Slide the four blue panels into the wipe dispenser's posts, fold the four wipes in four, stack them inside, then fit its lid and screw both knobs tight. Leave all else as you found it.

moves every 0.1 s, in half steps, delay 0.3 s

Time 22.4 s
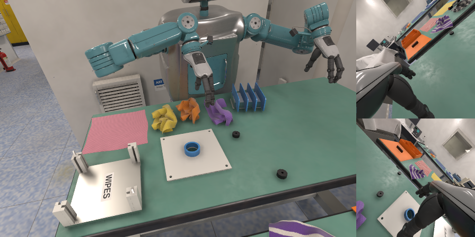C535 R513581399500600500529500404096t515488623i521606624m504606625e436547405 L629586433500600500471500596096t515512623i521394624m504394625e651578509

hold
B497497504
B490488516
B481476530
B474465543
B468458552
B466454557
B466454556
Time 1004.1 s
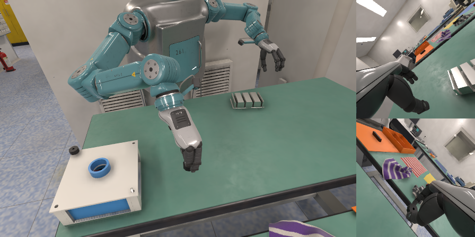C535 R496589331500600500534500406012t515528624i515565625m507545563e427558388 L599593472514594469463534586061t515491625i521415625m504415625e597548580

R443504489
R444506490500502500500
R444506490500504500500
R444506490
R444506490500502500500
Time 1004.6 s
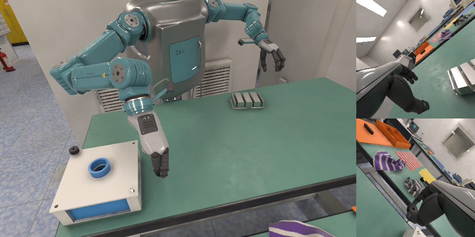C535 R479589328500600500532500405012t515528624i515565625m507545563e414553392 L599593472514594469463534586061t515491625i521415625m504415625e597548580

R451506492500502500500
R458504492500502500500
R470502495500502500500
R481502497
R491502499
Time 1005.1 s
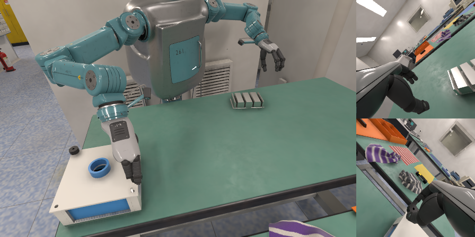C535 R466590325500600500529500404012t515528624i515565625m507545563e403546396 L599593472514594469463534586061t515491625i521415625m504415625e597548580

hold
hold
R500502500
hold
R500506500
R498508499
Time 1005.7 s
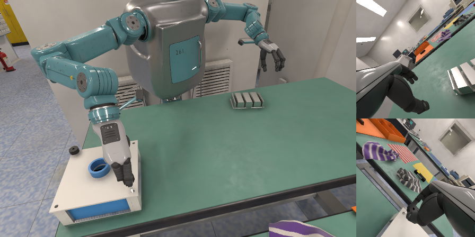C535 R462591325500600500529500404012t515528624i515565625m507545563e401542398 L599593472514594469463534586061t515491625i521415625m504415625e597548579

R498512499
R500512500
R500510500
R500508500
R500506500500502500500
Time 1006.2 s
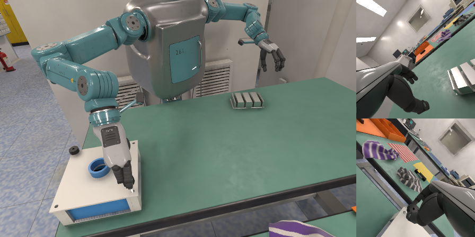C535 R462593325500600500529500404012t515528624i515565625m507545563e401543398 L599593472514594469463534586061t515491625i521415625m504415625e597548579

R500506500
hold
hold
hold
hold
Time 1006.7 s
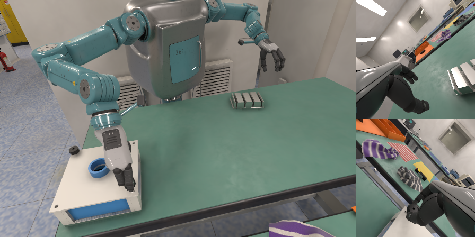C535 R462595325500600500528500404012t515528624i515565625m507545563e401543398 L599593472514594469463534586061t515491625i521415625m504415625e597548579

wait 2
R500502500
R500504500
R500506500
hold
R500504500
R501504498
R501506498
R500504500
